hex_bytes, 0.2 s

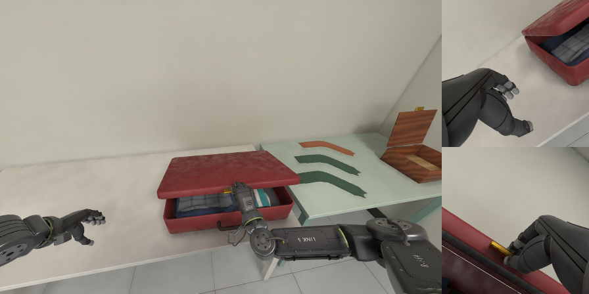R 48 466 382, -29 51 81, -7 -86 51, 4, tips 12 27 105, 17 43 106, 3 44 104, -11 44 101, -23 42 91. L -379 480 237, 18 98 2, 13 0 -99, 48, tips 13 -9 105, 18 -70 106, 4 -69 105, -11 -70 102, -23 -72 91. Base. Head -8 35. Camera 1481, 0 58 82, 100 0 0

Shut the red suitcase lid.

7F67598257AF7F87FBFFF800800800800800800800800800800800800800800800800800800800800800670800800800800800800800800800800800800800800800800800800800800
